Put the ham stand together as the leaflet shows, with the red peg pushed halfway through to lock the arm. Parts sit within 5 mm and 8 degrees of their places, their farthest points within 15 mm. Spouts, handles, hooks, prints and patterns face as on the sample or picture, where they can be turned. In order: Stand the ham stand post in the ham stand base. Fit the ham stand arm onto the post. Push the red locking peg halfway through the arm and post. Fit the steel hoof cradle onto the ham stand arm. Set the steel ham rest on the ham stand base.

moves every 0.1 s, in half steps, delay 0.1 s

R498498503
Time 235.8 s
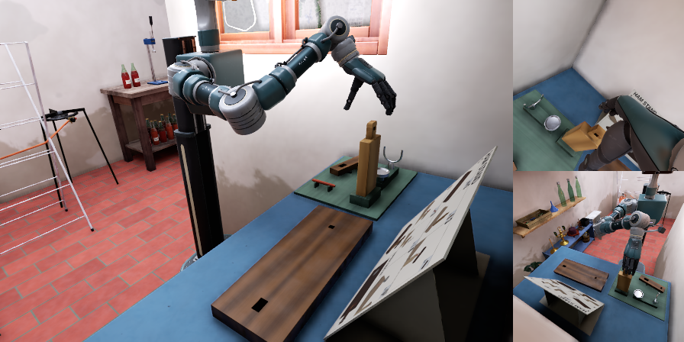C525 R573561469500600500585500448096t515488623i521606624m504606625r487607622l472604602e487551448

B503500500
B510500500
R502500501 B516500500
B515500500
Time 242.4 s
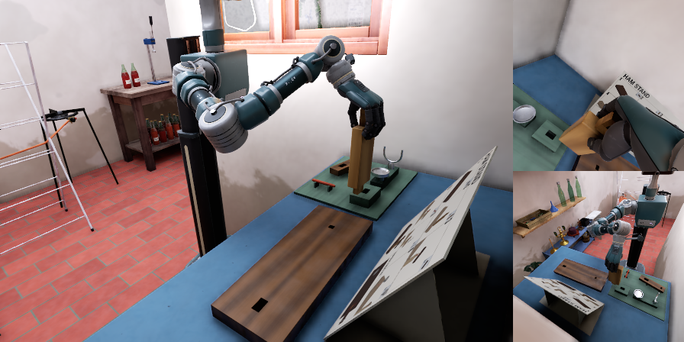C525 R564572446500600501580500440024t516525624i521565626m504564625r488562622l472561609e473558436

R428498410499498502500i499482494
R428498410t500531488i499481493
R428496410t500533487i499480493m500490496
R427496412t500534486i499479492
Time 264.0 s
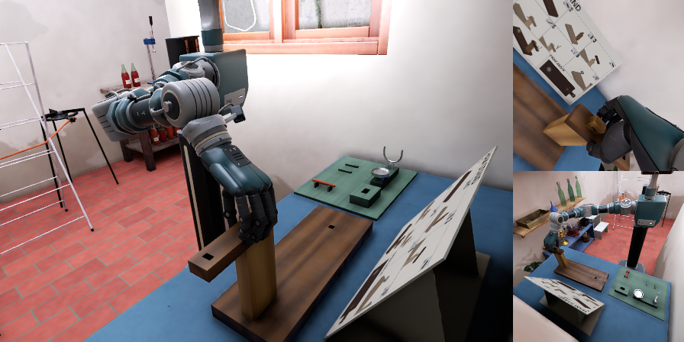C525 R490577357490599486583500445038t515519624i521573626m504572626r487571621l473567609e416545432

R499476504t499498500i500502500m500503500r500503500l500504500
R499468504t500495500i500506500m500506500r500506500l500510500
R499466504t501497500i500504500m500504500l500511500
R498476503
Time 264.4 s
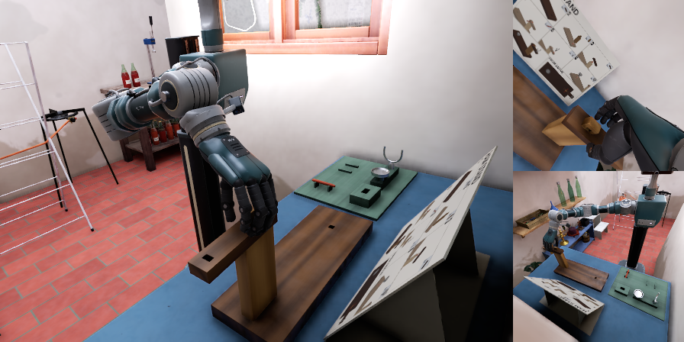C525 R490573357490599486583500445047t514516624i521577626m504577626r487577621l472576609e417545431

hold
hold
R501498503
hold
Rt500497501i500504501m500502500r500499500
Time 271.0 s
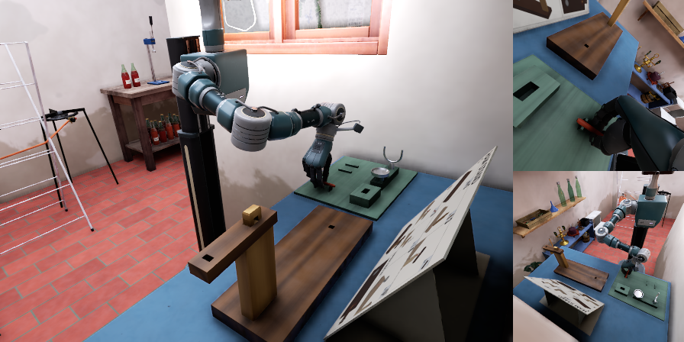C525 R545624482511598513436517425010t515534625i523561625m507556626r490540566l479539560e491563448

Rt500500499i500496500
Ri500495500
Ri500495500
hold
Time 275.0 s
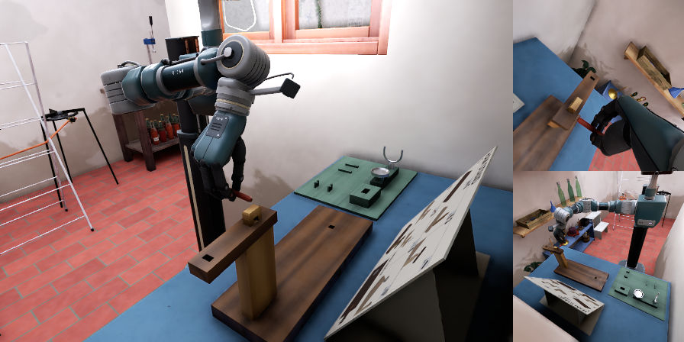C525 R482570373507598517439517423005t515535624i523556625m506555625r490543556l478542551e426530430

R480510487
R490504493
R496502499
hold
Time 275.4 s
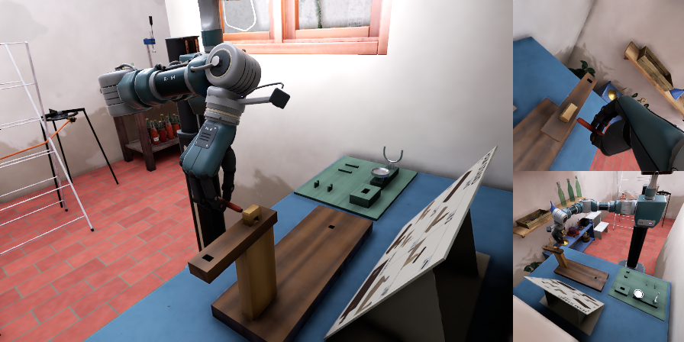C525 R479572369507598517439517422005t515535624i523556625m506555625r490543556l478542551e424532430

hold
R499498502
hold
hold
R499498504
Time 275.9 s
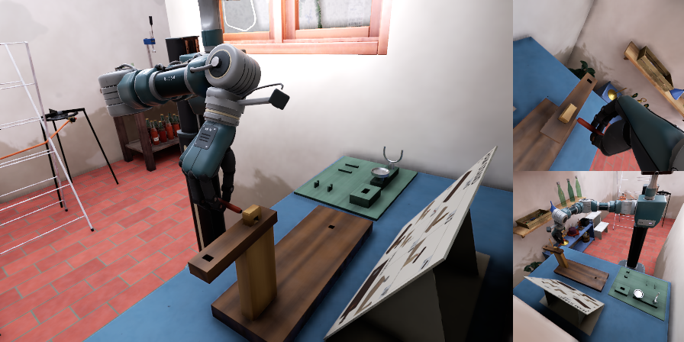C525 R479572369506598517439517422005t515535624i523556625m506555625r490543556l478542551e424532430

hold
R499498504500498500500
R506502499500496500500
R511506495498494499500
R511510495
R507508497
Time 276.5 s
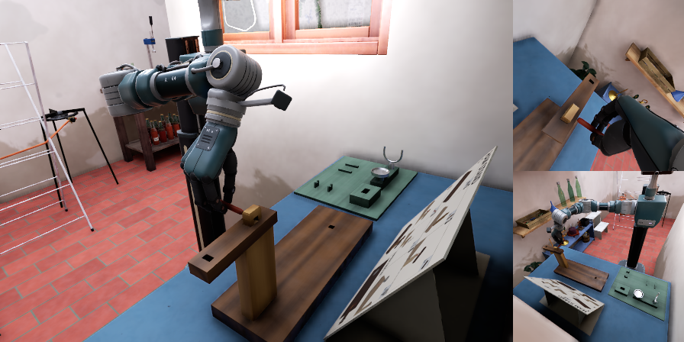C525 R480573368506598517441517421005t515535624i523556625m506555625r490543556l478542551e424532430

R508504496
R512500493
R516498491499498497500
R517498492t500511497i500494498e517488500
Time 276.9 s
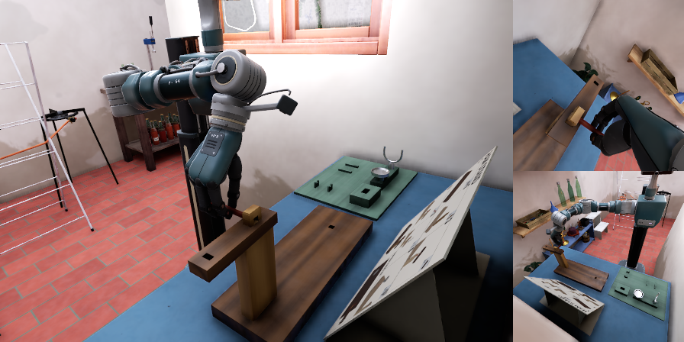C525 R482575367506598516442517421005t514535624i523556625m506555625r490543556l478542551e427532429

R512498493498500499500e514492500
R507496497
R502498501
hold
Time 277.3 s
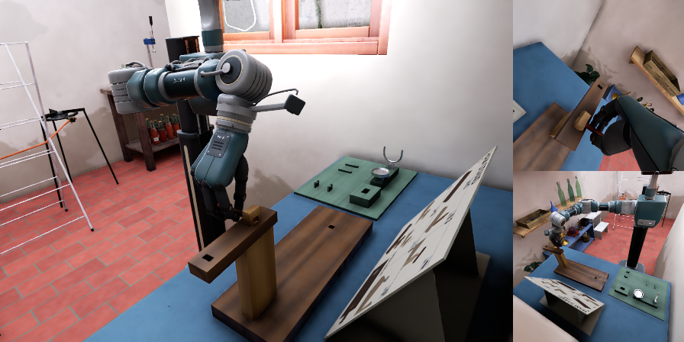C525 R484575365507598516442517420005t514535624i524555625m506555625r490543556l478542551e430530429

hold
Rt500509497i499496498m500496498
Rt500503499i500499499m500498499
Rt500499500i500501500m500501500
Rt500499500i500501500m500501500
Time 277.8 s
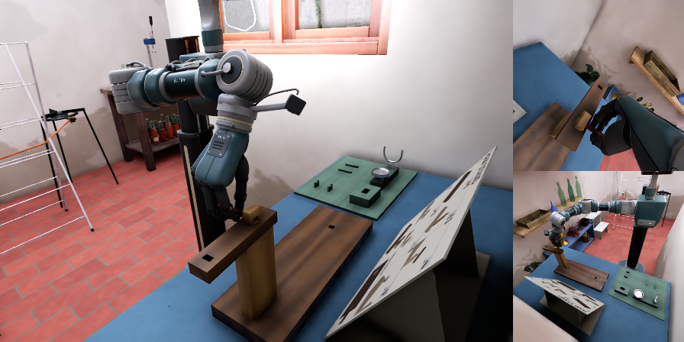C525 R485574365507598516442517420006t514535624i524556625m506555625r490543556l478542551e430530429

Rt500498500i500502500m500502500
Rt500498500i500502500m500502500
Rt500495500i500506500m500507500r500499502l500499501
Ri500507501m500508500r500497503l501497503
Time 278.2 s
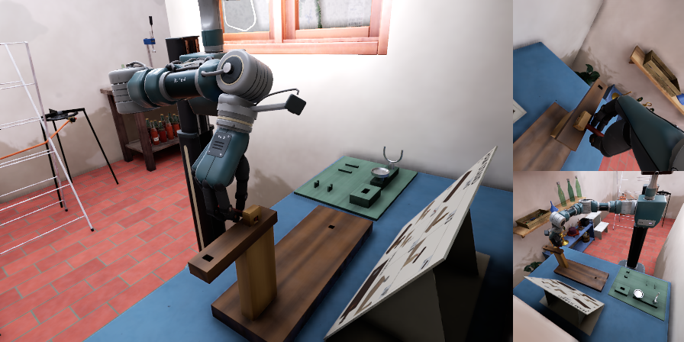C525 R485574365507598516442517420011t514532624i524558625m506558625r490543556l478542551e430530429

Rr500498505l501497504
Rl501499505
Rr500500503l500500503
R491498510r500501504l501499503
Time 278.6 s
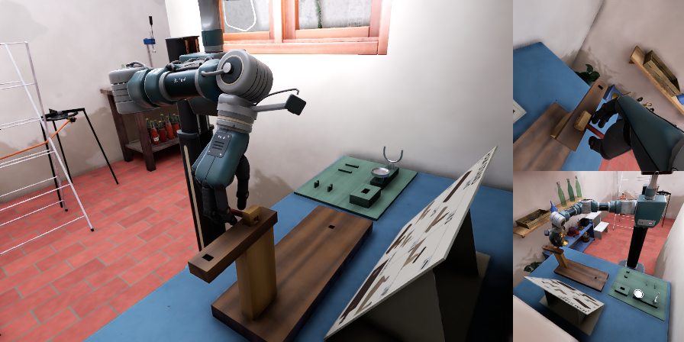C525 R485574365507598516442517420022t514528624i524565626m506565625r490540561l479539555e430530429

R479500520
R463500530r500500502l500500502
R454500539r500500502
R454498544
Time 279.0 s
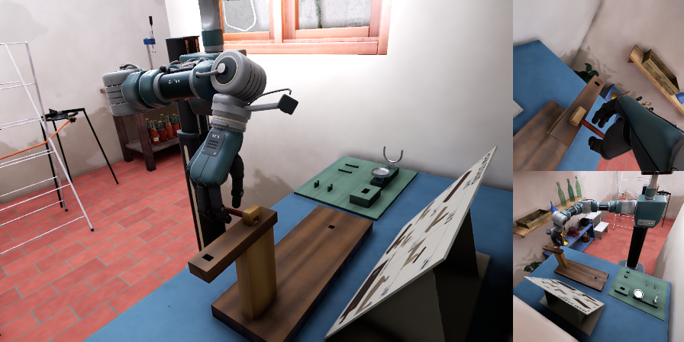C525 R481575368507598516442517420022t515528624i524565626m506566625r490541564l479538558e424532430

R465498544r500500501l500500501
R490496537
R512494525
R524494507
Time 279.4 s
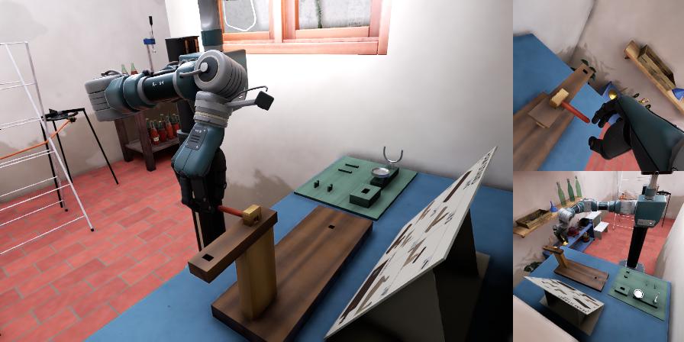C525 R474575376508599515442517420023t514528624i524565626m506566625r490541566l478539559e414534432

R526496493
R523496484
R523496484
R521496487
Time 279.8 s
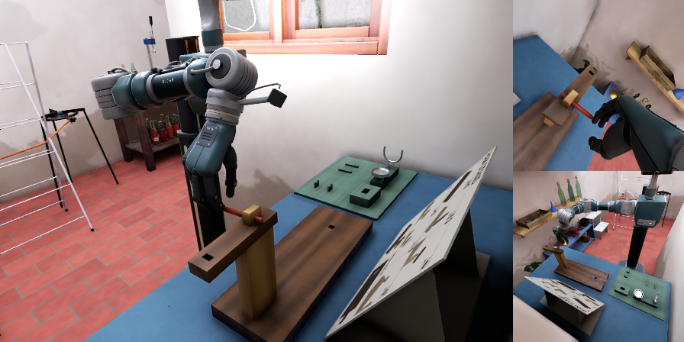C525 R479574375507598516442517420023t515528624i524565626m506566625r490541566l478539560e419533431

R518498491
R512498493
hold
R498498503
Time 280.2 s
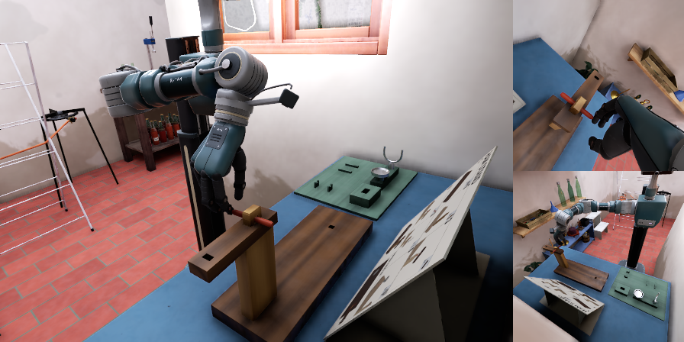C525 R483574372507598516442517420023t515528624i524565626m506566625r490541566l478539560e424532430

R493498507
hold
hold
hold
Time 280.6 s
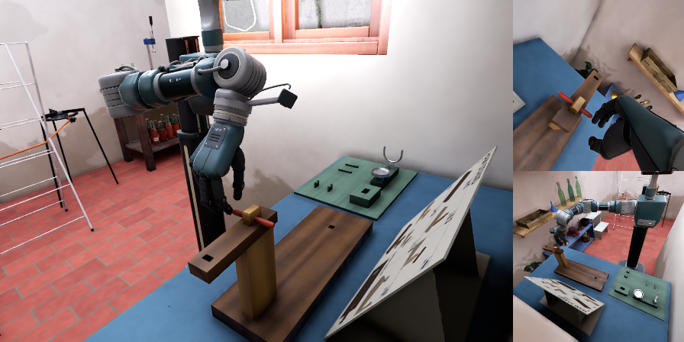C525 R482574372507598516442517420023t515528624i524565626m506566625r490541566l478539560e423532430

R499498504i500501500
Rt500496501i500507501m500502500r500499501
Rt500484502i499520502m500512502r500497512l501499504
Rt500471501i498531501m499522503r498508538l501501526
Rt501467498i497530498m498534500r497541553l497524546
Rt501476497i498520496m498525499r496566539l492560537
